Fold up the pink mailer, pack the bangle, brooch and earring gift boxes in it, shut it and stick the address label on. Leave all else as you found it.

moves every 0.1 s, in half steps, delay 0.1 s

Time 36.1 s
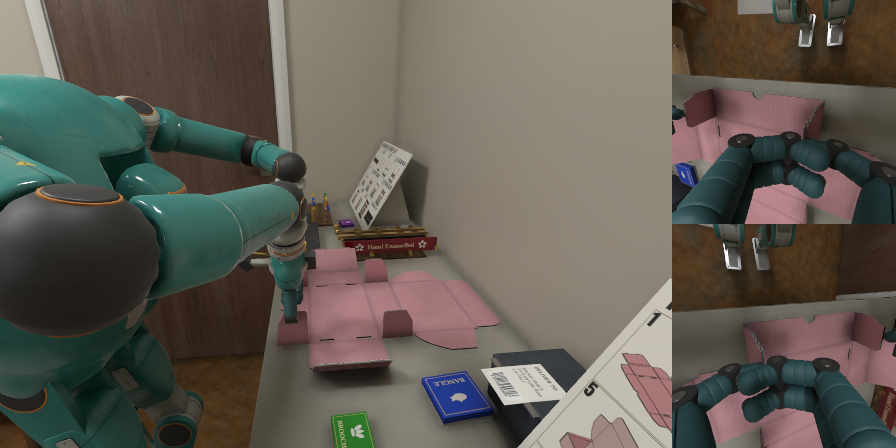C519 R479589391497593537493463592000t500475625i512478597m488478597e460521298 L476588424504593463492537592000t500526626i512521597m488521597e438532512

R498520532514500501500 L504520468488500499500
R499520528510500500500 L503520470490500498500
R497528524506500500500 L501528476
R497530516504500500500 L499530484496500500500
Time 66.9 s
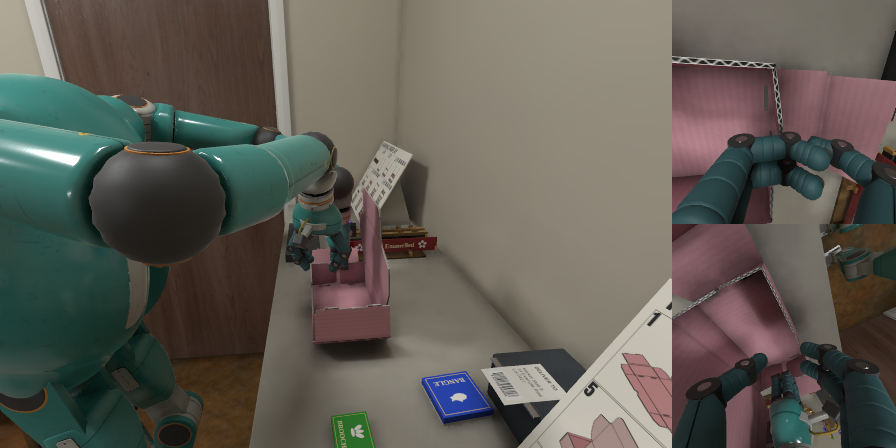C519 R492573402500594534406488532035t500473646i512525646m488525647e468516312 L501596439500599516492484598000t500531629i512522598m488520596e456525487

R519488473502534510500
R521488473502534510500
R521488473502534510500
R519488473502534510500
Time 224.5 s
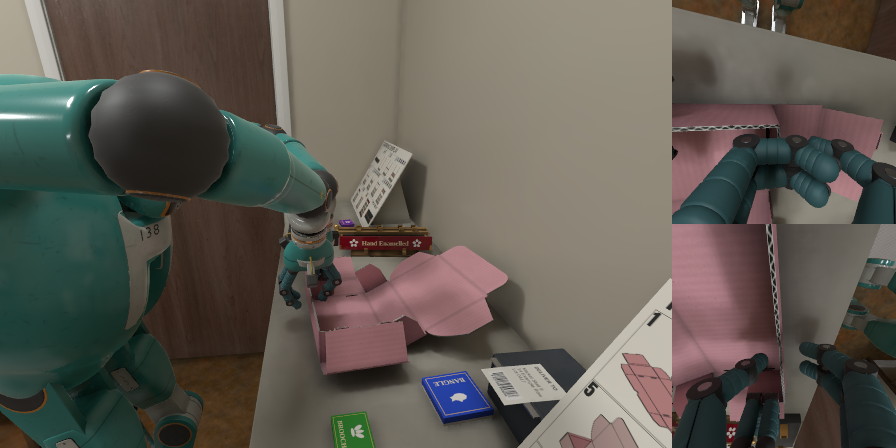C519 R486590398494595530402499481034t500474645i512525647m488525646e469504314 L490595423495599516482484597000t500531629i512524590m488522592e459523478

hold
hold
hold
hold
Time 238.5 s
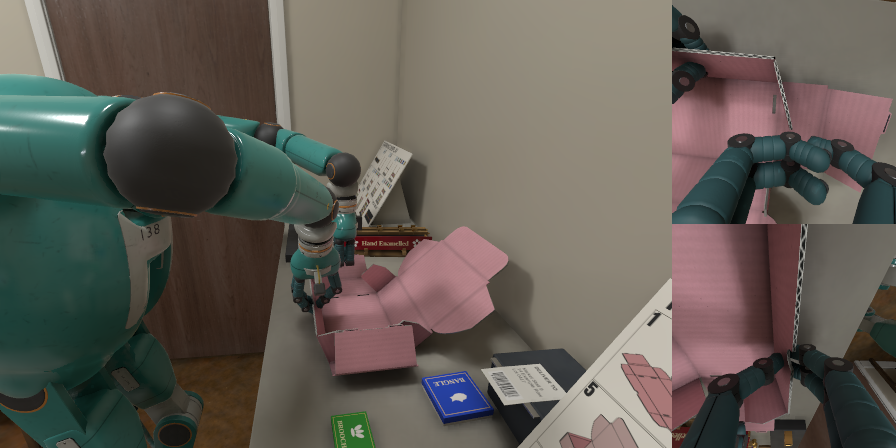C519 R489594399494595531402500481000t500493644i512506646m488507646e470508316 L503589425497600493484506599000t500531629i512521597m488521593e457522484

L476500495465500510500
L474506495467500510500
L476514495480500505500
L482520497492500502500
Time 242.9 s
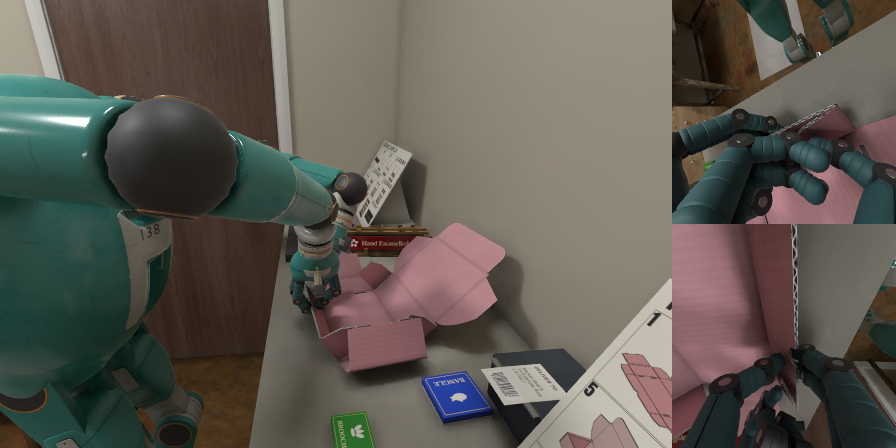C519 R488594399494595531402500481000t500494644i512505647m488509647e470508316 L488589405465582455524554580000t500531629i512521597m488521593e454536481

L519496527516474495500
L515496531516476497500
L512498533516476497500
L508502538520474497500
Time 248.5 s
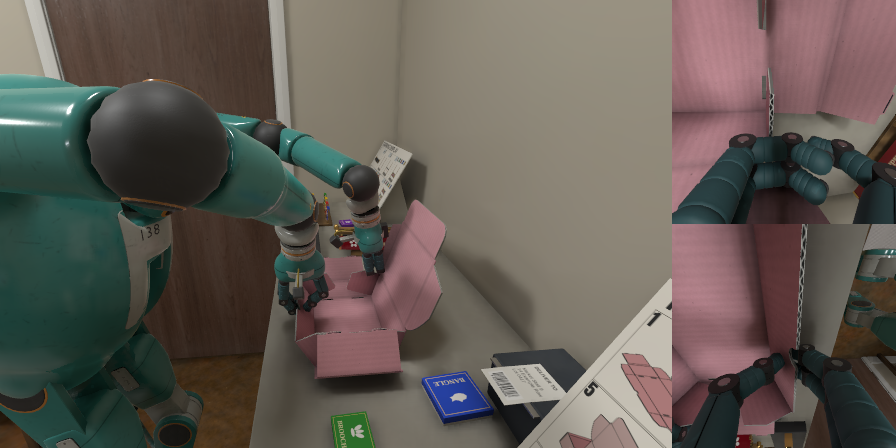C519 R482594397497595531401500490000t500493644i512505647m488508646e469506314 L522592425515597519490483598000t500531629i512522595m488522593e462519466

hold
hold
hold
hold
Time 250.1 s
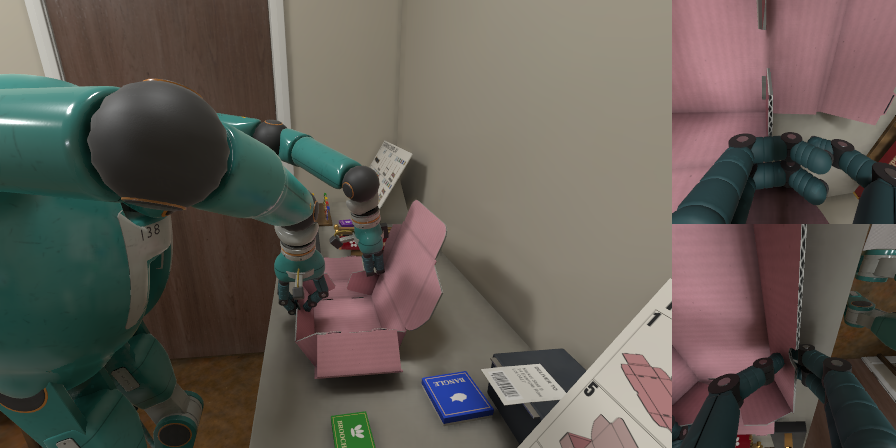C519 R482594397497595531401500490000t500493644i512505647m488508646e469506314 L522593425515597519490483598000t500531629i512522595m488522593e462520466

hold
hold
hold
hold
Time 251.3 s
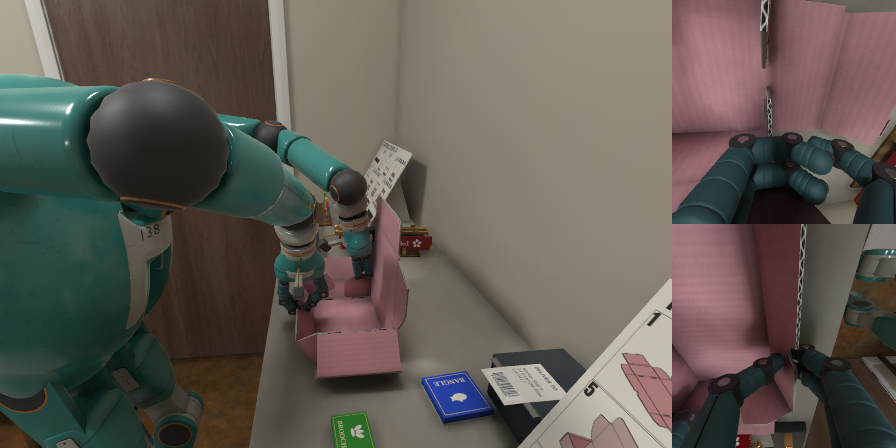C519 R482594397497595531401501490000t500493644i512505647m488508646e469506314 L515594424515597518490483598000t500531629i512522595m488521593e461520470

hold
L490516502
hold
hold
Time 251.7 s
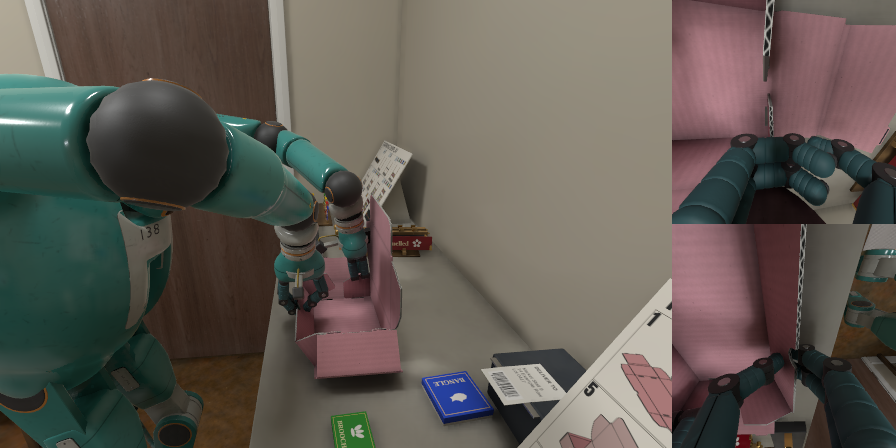C519 R482594397497595531401500490000t500493644i512505647m488508646e469506314 L513595424515597518489483598000t500531629i512523593m488522593e461521471

hold
hold
hold
L500514504
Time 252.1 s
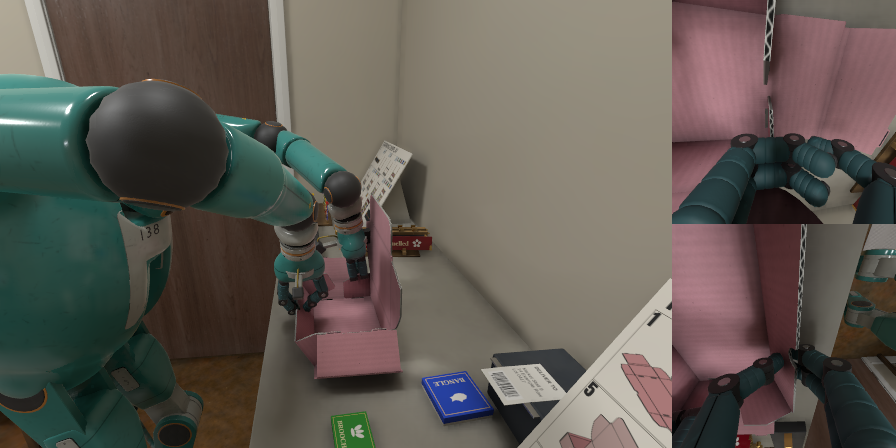C519 R482594397497595531401500490000t500493644i512505647m488508646e469506314 L513595424515597518490483598000t500531629i512523593m488522592e461521471

hold
R502504498
R510504498
R514504501
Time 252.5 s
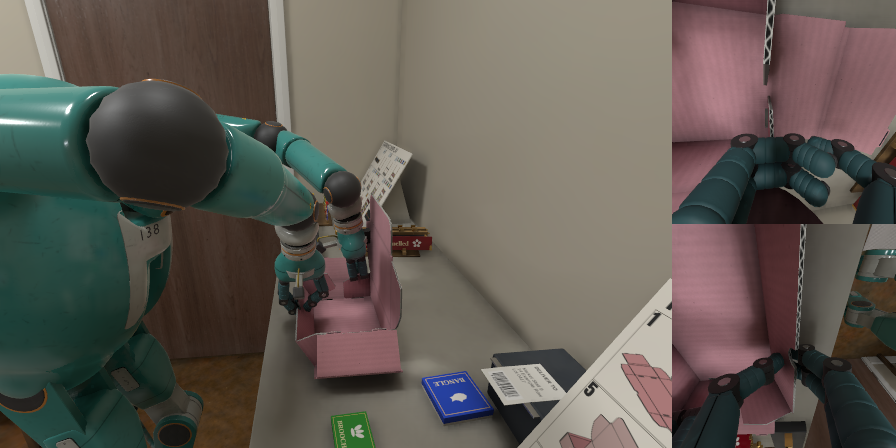C519 R483594397497595531401500490000t500493644i512505647m488508646e469506314 L513595424515597518490483598000t500531629i512523593m488522592e461521471

R516506501500502502500
R518508501
R518510501
R518514501
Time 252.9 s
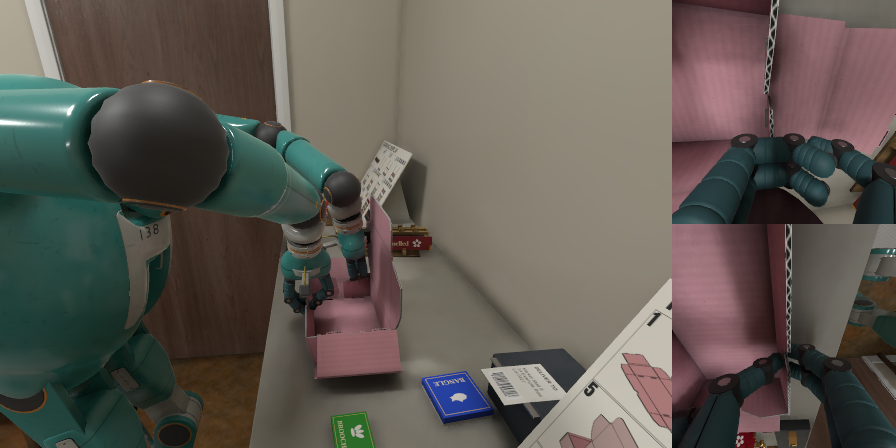C519 R485593398497595531401500490000t500492644i512505647m488506645e469506314 L513595424515597518490483598000t500531629i512523593m488522592e461521471

R514516501
R510516500
Rt500527483i500477487m500480491
hold
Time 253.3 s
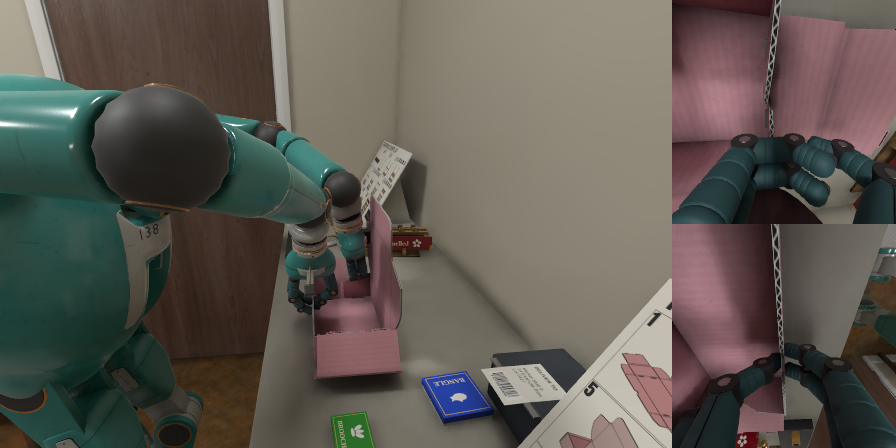C519 R487593398497595531400500490000t500492645i512506646m488505644e469507315 L513595424515597518490483598000t500531629i512523593m488522592e461521471

hold
L496514504502500502500
L490516502502500504500
L482518501502500506500
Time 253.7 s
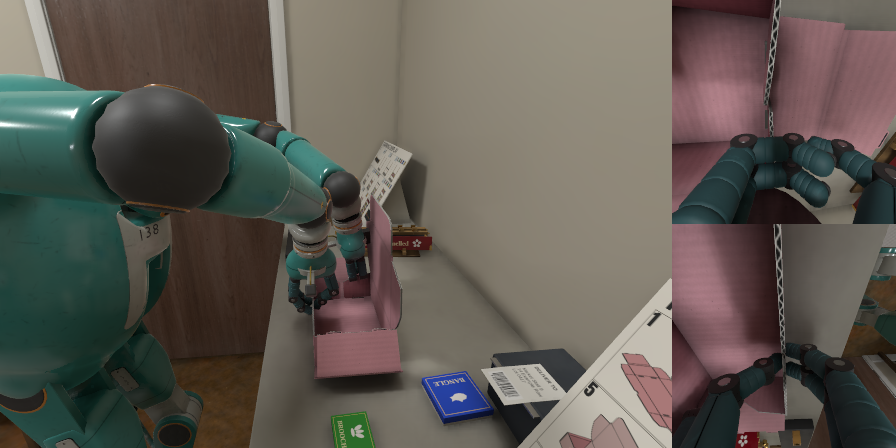C519 R487593398496595531400499490000t500493644i512507647m488506645e469507315 L512595424515597518490483598000t500531629i512522594m488522592e461521471

R506516500 L478518501502500508500
L474518501499500512500
L470518501499500518500
L470520503501500518500
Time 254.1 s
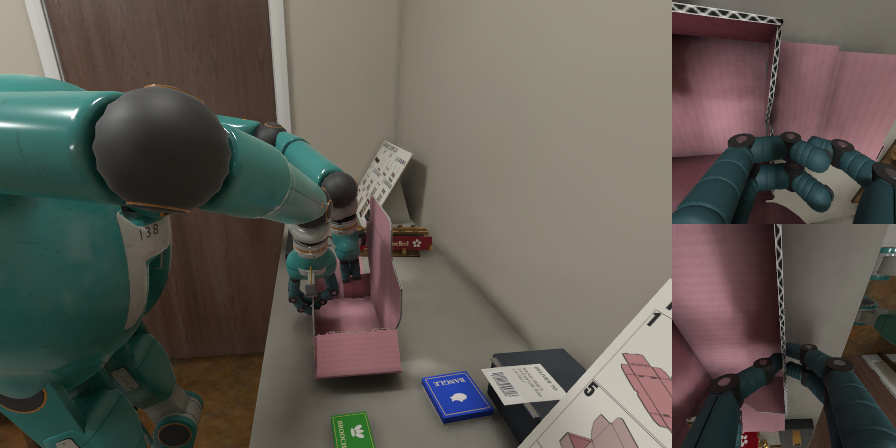C519 R487593398496595531400499490000t500493644i512507647m488507645e469507315 L508596423509598517491483598000t500531629i512521597m488523589e461522472

L472522501501500516500
L484518501
L488520501502500506500
L488522501502500504500i500499503m500499502
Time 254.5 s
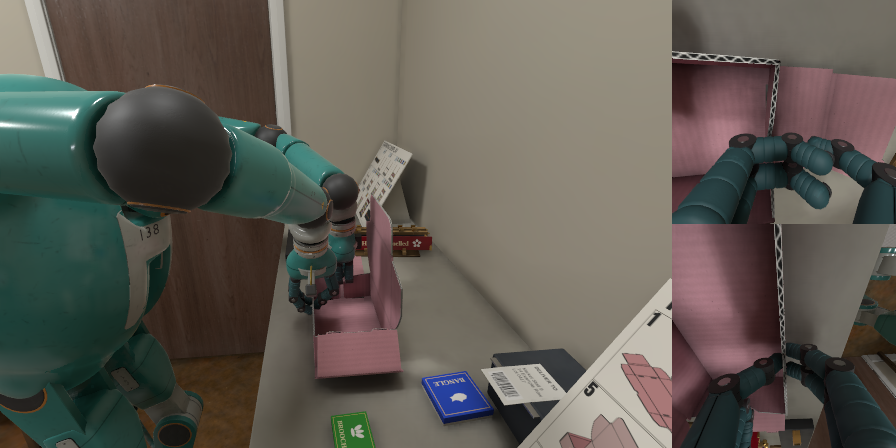C519 R487593398496595531400499490000t500493644i512507647m488507645e469507315 L503597423501599517492483598000t500531629i512522594m488522591e460523472

L490524502i500499503
Lm500499502
L492524502
hold
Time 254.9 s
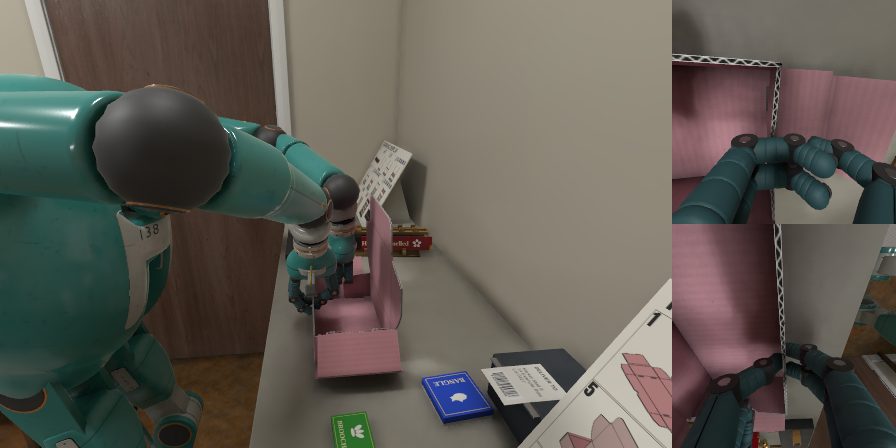C519 R487593398496595531400499490000t500493644i512507646m488507645e469507315 L503597423500599517492483598000t500531629i512523593m488522591e460523472

hold
R504508500t500519489i500481491m500483492
R504502498t500507497i500493498m500494498
Rt500499500i500501500m500501500
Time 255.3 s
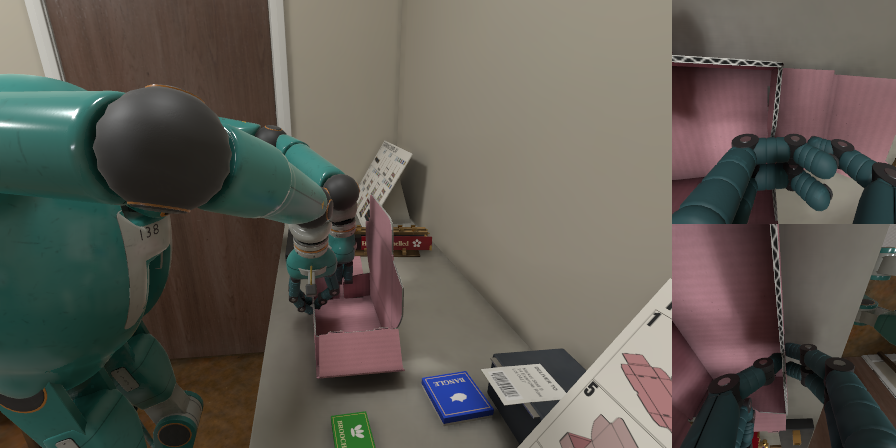C519 R487593398496595531400499490000t500493644i512507647m488507645e469507315 L503597423500599516492484598000t500531629i512523592m488523590e460523472

R504500500t500498500i500502500m500502500
R504480496t500497500i500503500m500503500
R504456494500502500500t500496500i500504500m500503500e494466490
R507434486500510502500t500487500i500514499m500513500
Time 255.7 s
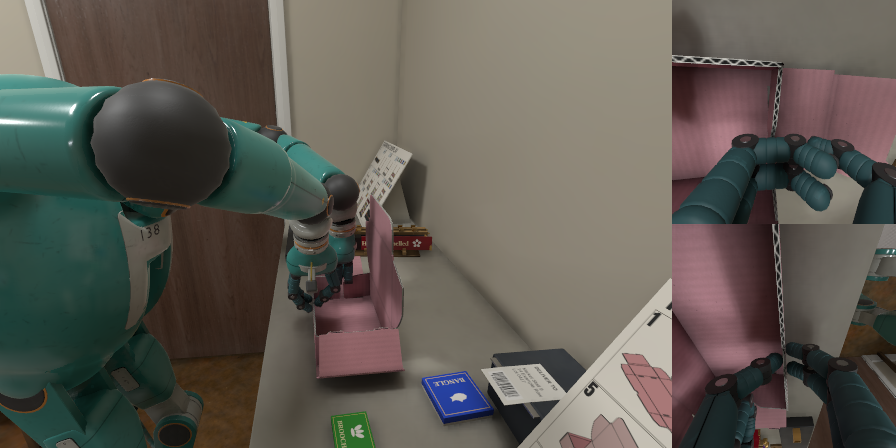C519 R488590397497595531400499491003t500490644i512510647m488510646e469506314 L503597423500599517492484598000t500531629i512523592m488523590e460523472

R509428478502520506500t500485501i500520499m500519500 L490524504
R513444473502528508500t500487501i500514499m500515500
R517466473502532510500i500507500m500507500
R519480473502534510500
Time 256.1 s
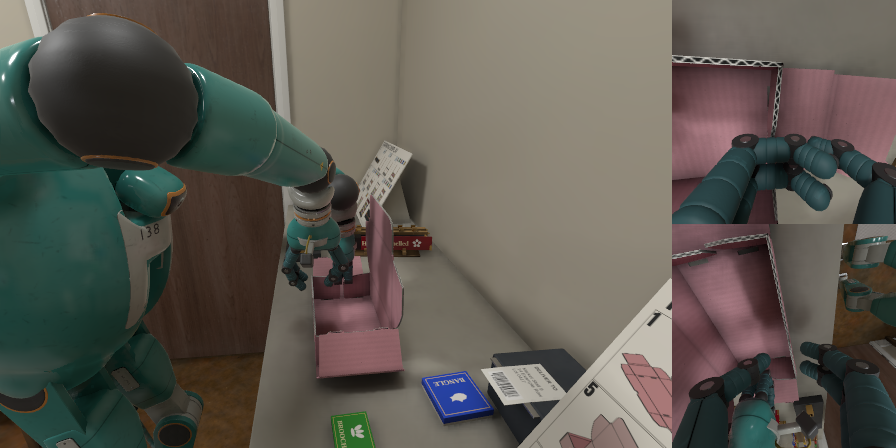C519 R490576392498595532400496507034t500475645i512527646m488526646e466497308 L503597423500599517492483598000t500531629i512523592m488523590e460523472

R519484473504536510500t500498500
R519486473504536510500i500499500e487486479
R519488471502536510500
R519486471502534510500
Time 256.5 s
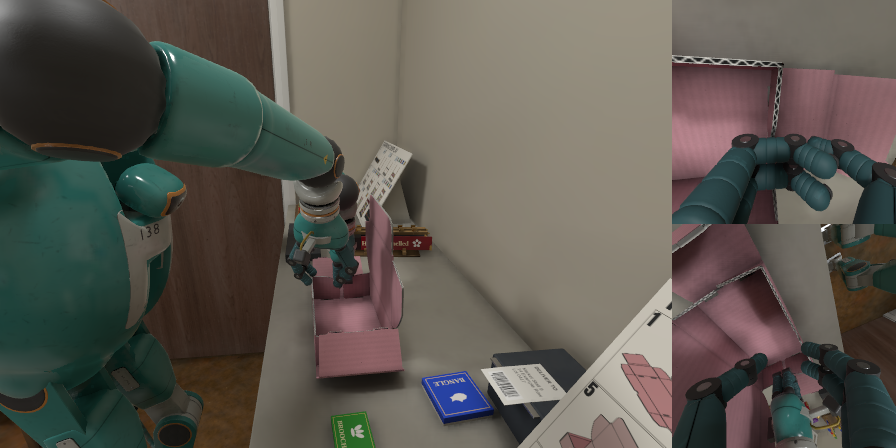C519 R494573386500594534406488533036t500473645i512526646m488526646e463494303 L503597423500599517492484598000t500531629i512523592m488522590e460523472

R519488473504534510500
R519488473502536510500
R519486473502534510500
R519486473502534510500 L490522504
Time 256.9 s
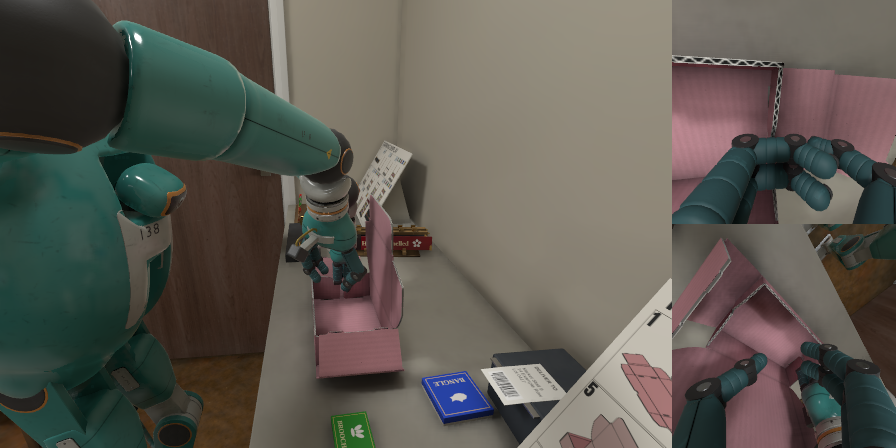C519 R498570380502593536420480556036t500473645i512526646m488526646e461493299 L503597423500599517492484598000t500531629i512523592m488523590e460523472

R519488473504534510500
R519486473504536510500e489486487
R519486473502536510500
R519486473502534510500
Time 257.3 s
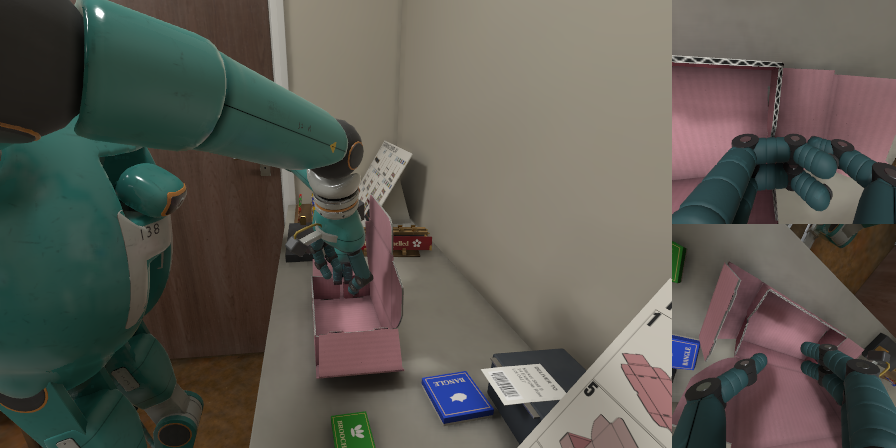C519 R503566374505593537439474575036t500473645i512526646m488526646e458491295 L503597423500599517492483598000t500531629i512523592m488522590e460523472

R519488473502534510500
R519486473502536510500
R519486471504534510500
R522490465508534508500
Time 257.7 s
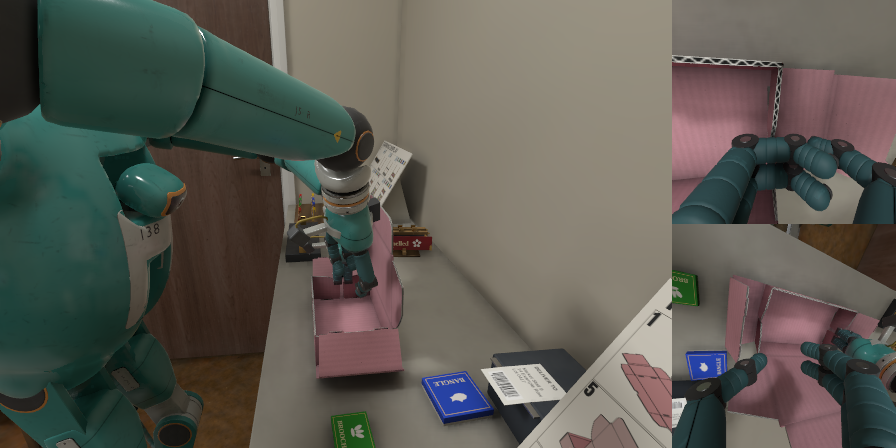C519 R507563368507593536463469588036t500473645i512526646m488526646e455489293 L503597423500599517492483598000t500531629i512523592m488522590e460523472

R524494457512532509500
R525502445520522507500e472516463
R525514437528510501500e466528456
R521530437534502498500e468544456
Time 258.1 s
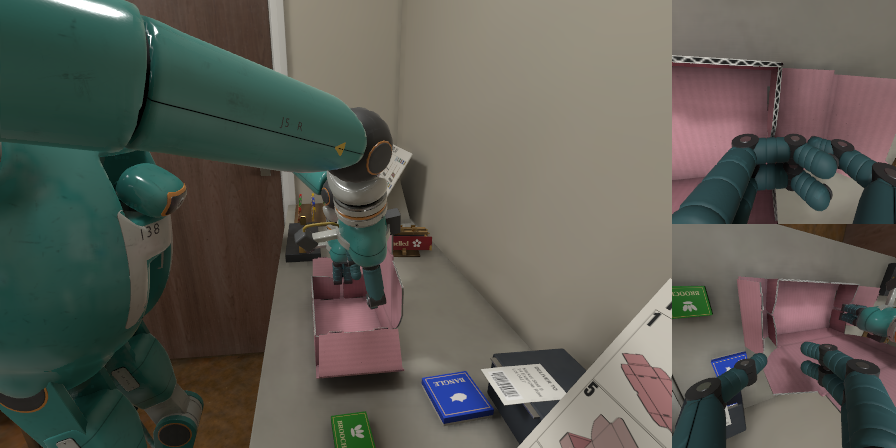C519 R512562358510589545483457588036t500473645i512526646m488526646e451490287 L503597423500599517492484598000t500531629i512523592m488522590e460523472

R519544445536496498500
R512568461536494500500
R507580478534494500500
R502574490528494499500
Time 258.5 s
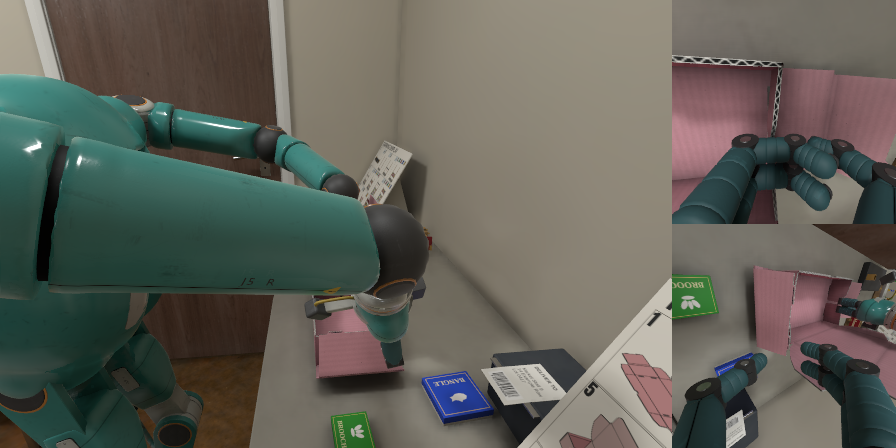C519 R515573348509574567481435574036t500473645i512526646m488526646e446502280 L503597423500599517492483598000t500531629i512523592m488522590e460523472

R502554496518496499500
R500528498508498500500e498538504
R500510500e498518500
Re500504500
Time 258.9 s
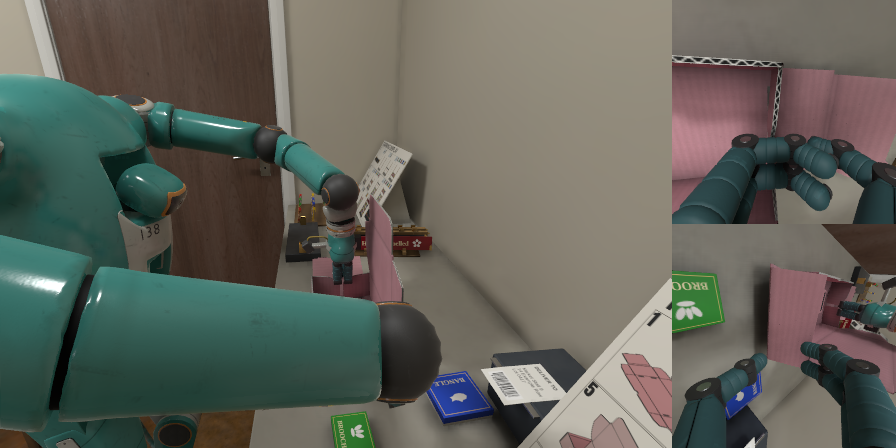C519 R515582347507565576479427565036t500473645i512526646m488526646e446516280 L503597423500599517492483598000t500531629i512523592m488522590e460523472

R500504500500500500500
hold
R500502500
hold
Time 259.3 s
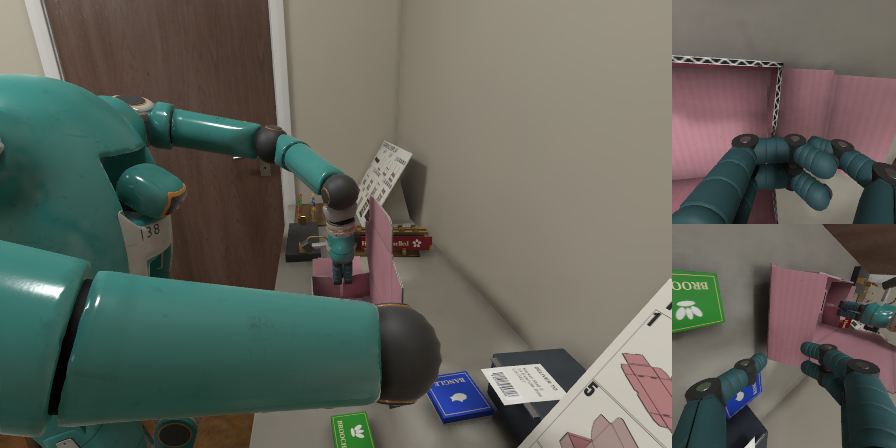C519 R515583347508565576479427565036t500473645i512526646m488526646e445517280 L503597423500599517492483598000t500531629i512523592m488522590e460523472

hold
hold
R500502502
hold
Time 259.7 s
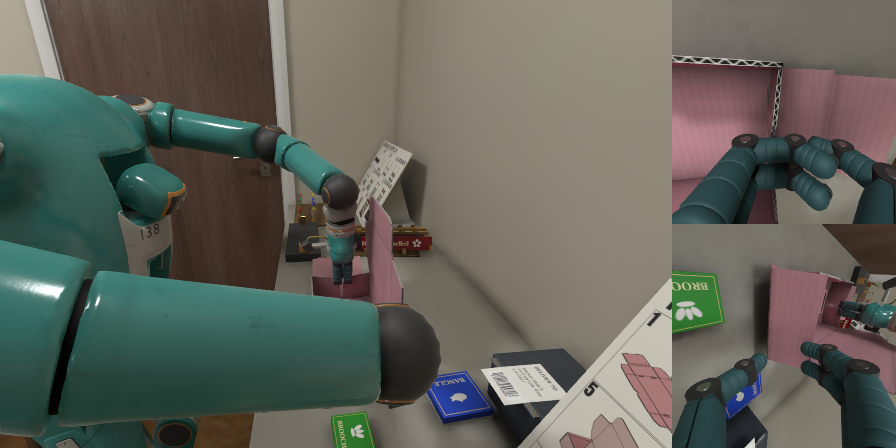C519 R515583347508565576479427565036t500473645i512526646m488526646e445517280 L503597423500599517492483598000t500531629i512523592m488522590e460523472

R500502500
hold
hold
R500520504504498500500
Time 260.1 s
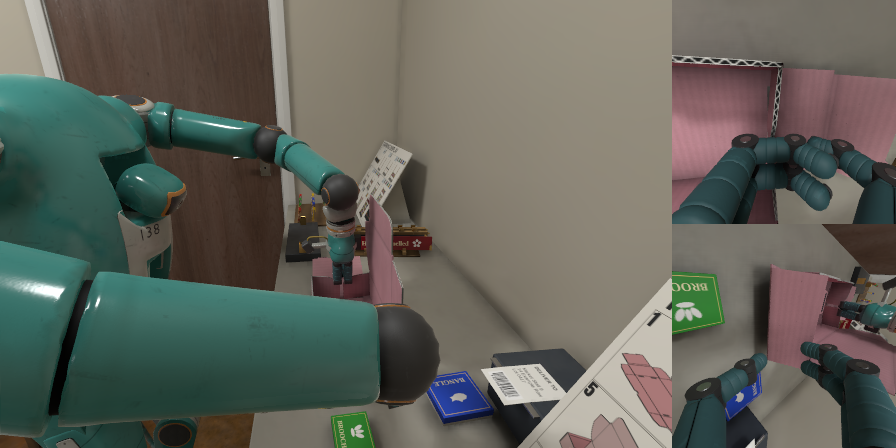C519 R515583347508565576479427565036t500473645i512526646m488526646e445517280 L503597423500599517492483598000t500531629i512523592m488522590e460523472

R500540510508496500500e502546510
R499546520e501554514
R499538526e501542512
R499522530502500500500
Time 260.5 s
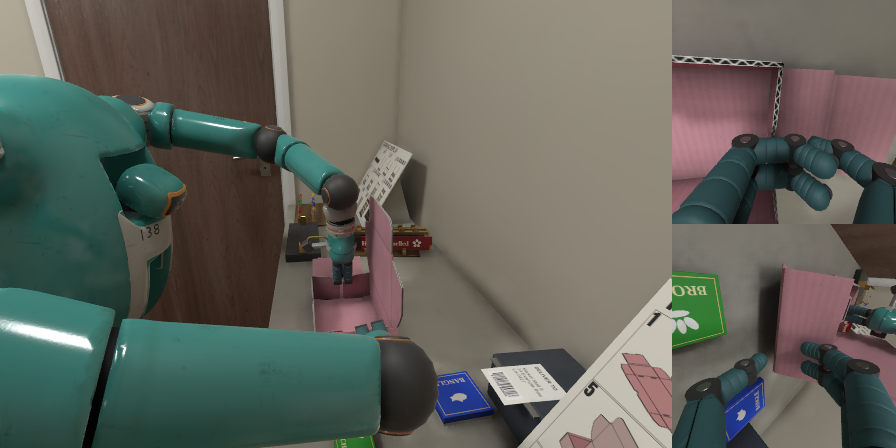C519 R515590350506562578478424562036t500473645i512526646m488526646e446524282 L503597423500599517492483598000t500531629i512523592m488522590e460523472

R496512532
R499494530504500500500
R499486530
R499484524502500500500
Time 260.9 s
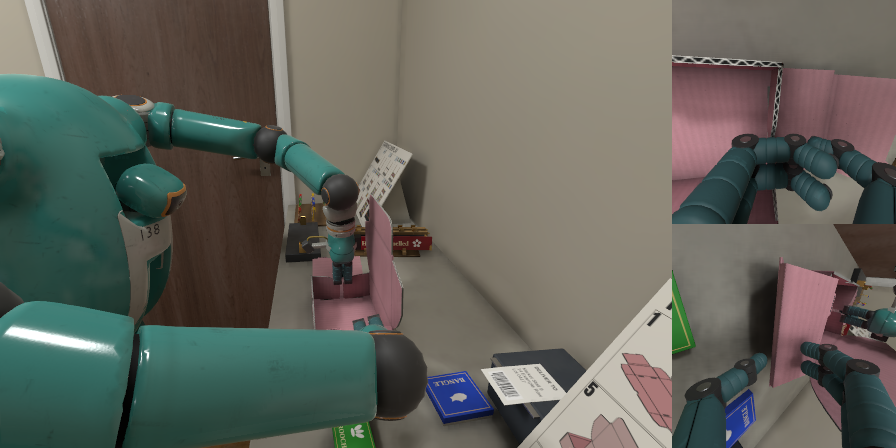C519 R514591356506560580478423560036t500473645i512526646m488526646e447528284 L503597423500599517492483598000t500531629i512523592m488522590e460523472

R499484520
R499490512
hold
hold
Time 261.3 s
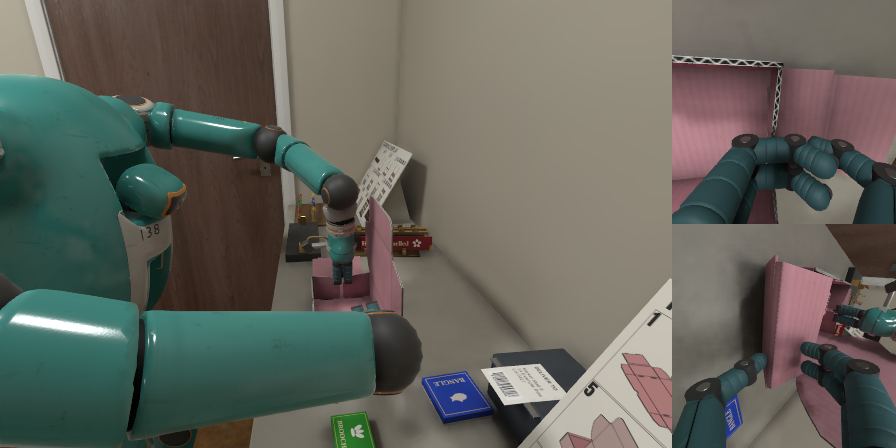C519 R514588360506560580478423560036t500473645i512526646m488526646e447527284 L503597423500599517492483598000t500531629i512523592m488522590e460523472

hold
R499494512488502499500
R499488522474506499500 L492524504
R499486528466508498500
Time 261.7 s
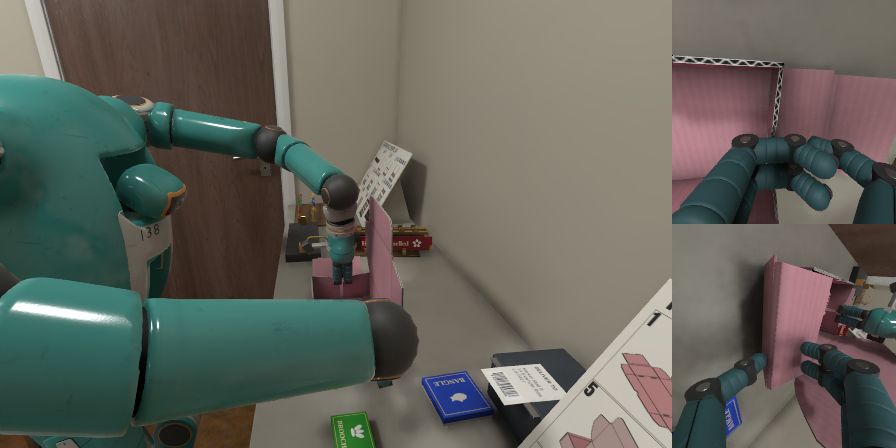C519 R514588361507565576478427564036t500472645i512526646m488526646e448525284 L503597423500599517492483598000t500531629i512523592m488523590e460523472

R501492530464508498500t500501500 L494522504
R501496528462508496500e535432532
R501498526462508496500e536434538
R501498524464508496500e536444544
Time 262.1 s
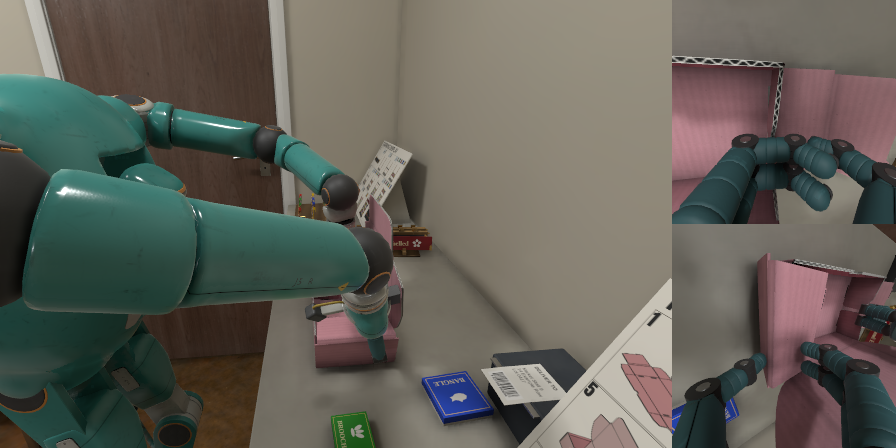C519 R513586367513582555481447583037t500472646i512526646m488526646e454511288 L503597423500599517492483598000t500531629i512523592m488522590e460523472

R499502522464508498500
R501500520462508498500t500502500
R501504518462508498500
R501506516464508496500
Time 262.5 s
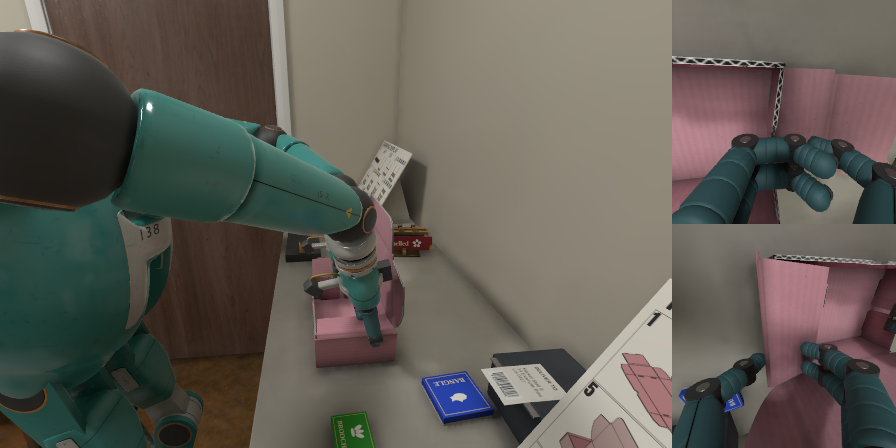C519 R513587371517594530485472595038t500471646i512526646m488526646e461501298 L503597422501599517492483598000t500531629i512523592m488523590e460523472

R502506510464508496500t500504499
R502506508466502494500
R502506506470494493500
R500506504479482489500t500504499e510486533
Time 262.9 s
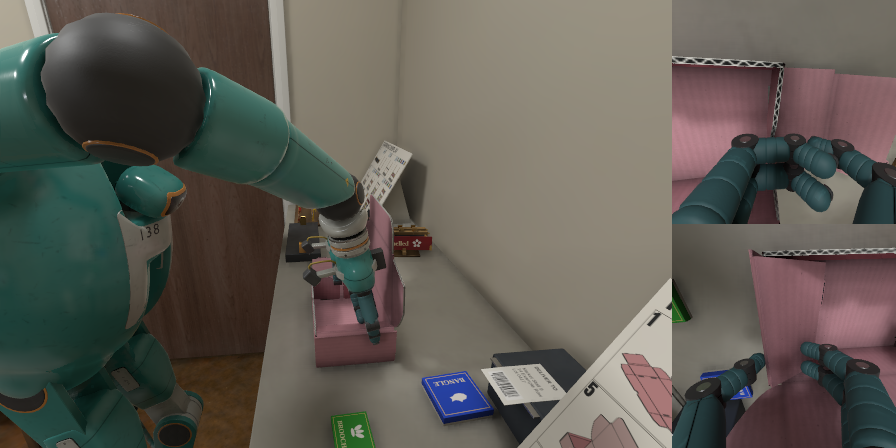C519 R513588372522597505487497599037t500472646i512526646m488526646e467496310 L503597423501599517492483598000t500531629i512523592m488523590e460523472

R496506502483472487500
R496506500485470485500
R496508500485470485500
R498508500485468485500
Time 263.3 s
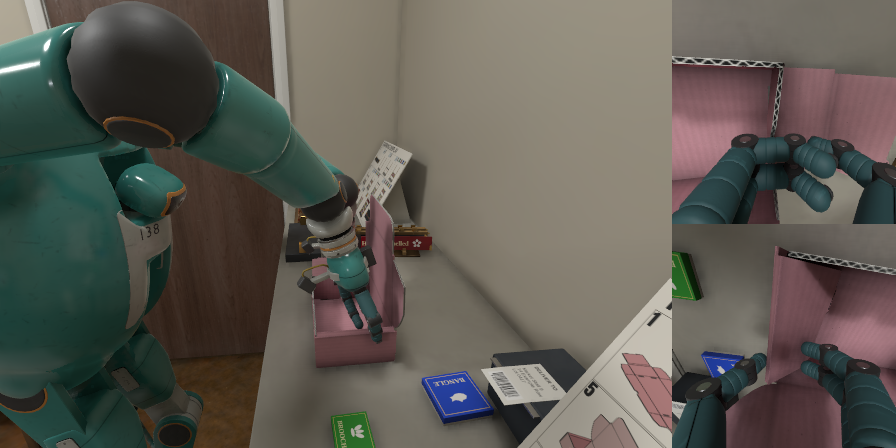C519 R513589372532595498469512594036t500473645i512526647m488526646e468494315 L503597423501599517492483598000t500531629i512523593m488523589e460523472

R500508498485468485500
R502508496485470487500
R502508496485470487500i500499500
R502508496485470485500
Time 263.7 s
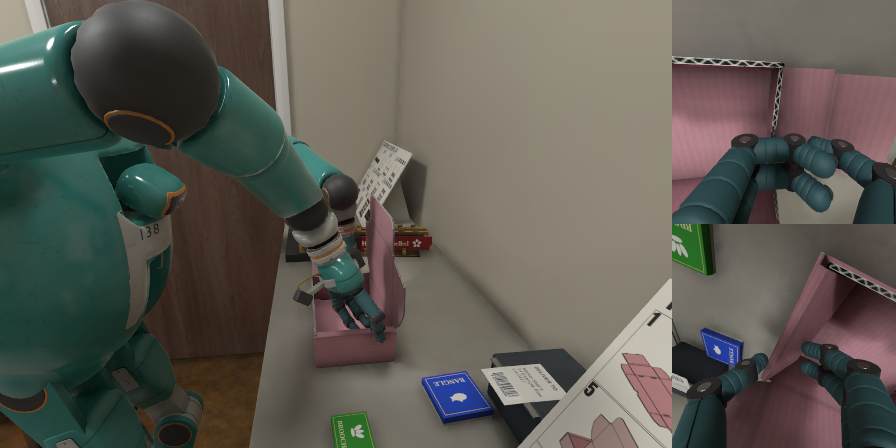C519 R513590371543590496450527582035t500474645i512527647m488526646e468493315 L503597423501599517492483598000t500531629i512523593m488523589e460523472

R502510496485468485500i500498500
R504510494485468485500t500501500
R506510494487470485500
R504510492487474487500t500500501
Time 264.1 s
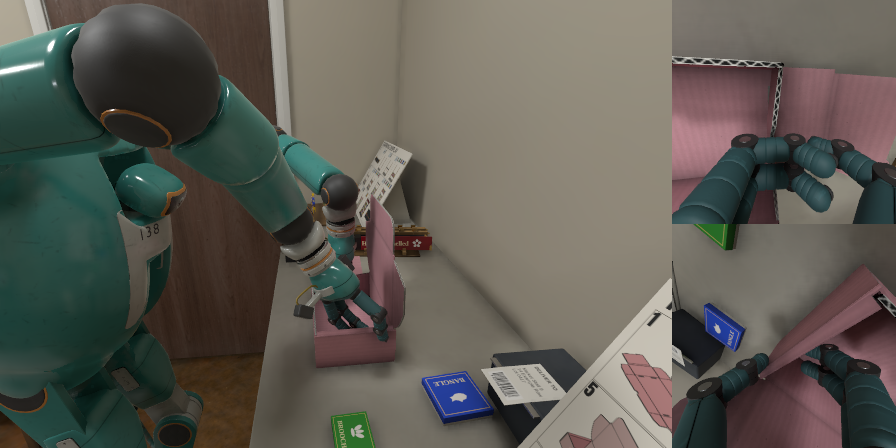C519 R513591371554584499436542565035t500475645i512527647m488526646e468494315 L503597423501599517492483598000t500531629i512523593m488523589e460523472

R500510494488480491500t500499500i500497500
R500508494490484492500t500499500
R500508494492486494500t500499500
R502508492494488494500i500496500
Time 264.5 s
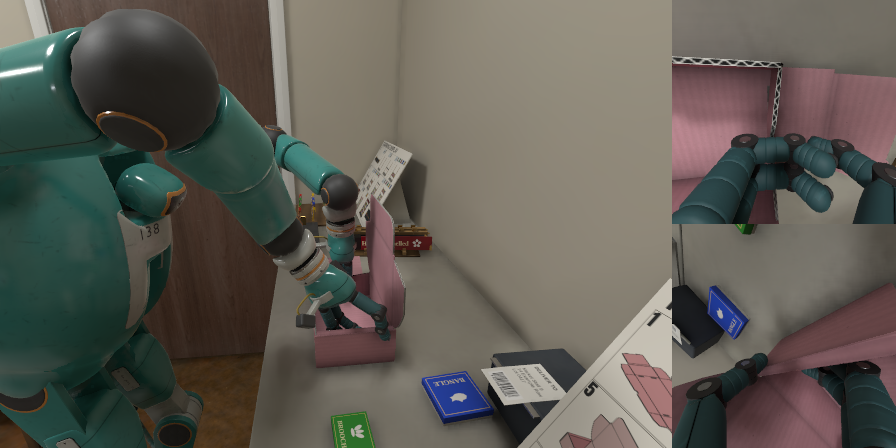C519 R513592370560580501431551551036t500473645i512527647m488526646e468495315 L503597423501599517492484598000t500531629i512523593m488523589e460523472

R502508490494488496500
R502508490494492498500
hold
hold
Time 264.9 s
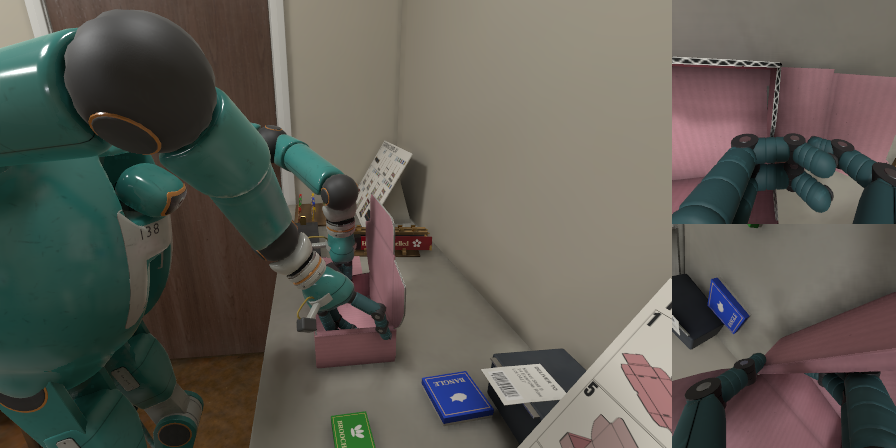C519 R513592370562579504429553546038t500471646i512527647m488526646e468495314 L503597423501599517492484598000t500531629i512523593m488523589e460523472

R502504490492498490500t500495499i500503500m500507500
R504500490489500483500t500493499i500504500e505508514
R502498492485502487500i500505500e509502526
R502500492482502493500i500504500e511496531
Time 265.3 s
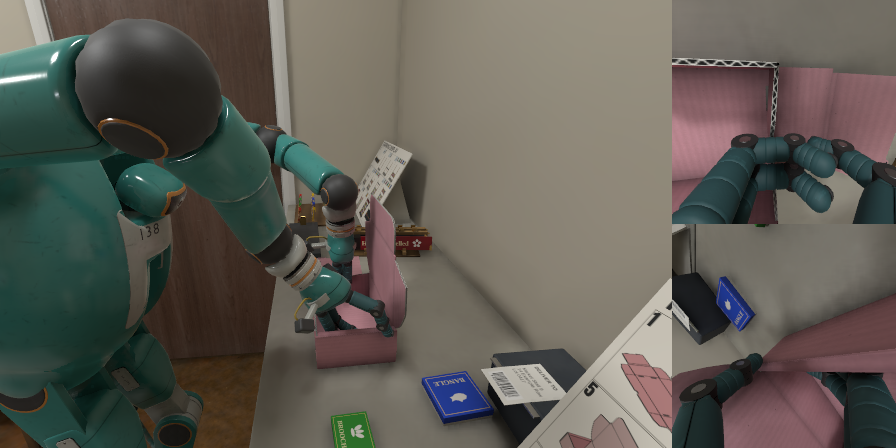C519 R513591370567574501433560545047t500467645i512531647m488531646e469496315 L503597423501599517492484598000t500531629i512523593m488523589e460523472

R502502494480498499500t500499500e509494528
R502502494480492501500t500501500
R502500494482490501500
R500502494484488501500
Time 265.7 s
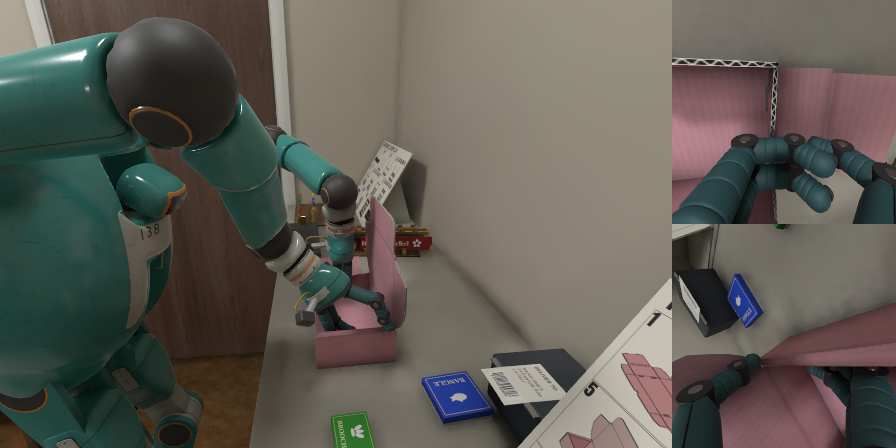C519 R513590371569573494433566534051t500466645i512535647m488533646e470495321 L503597423501599516492484598000t500531629i512523593m488523589e460523472

R502504496484488503500t500503500i500495499m500497500
R502504496486490503500t500505500i500492499m500495500
R502502494490494502500i500493499
Rt500502500
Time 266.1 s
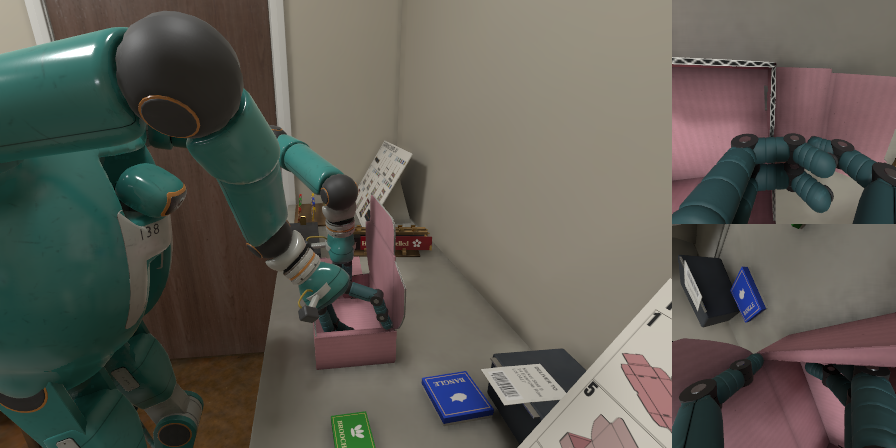C519 R513590371568573494430568523046t500469645i512535647m488530646e471493324 L503597423501599517492484598000t500531629i512523593m488523589e460523472

R502504492
Ri500493499
Rt500499500i500494499m500501500
R502510492
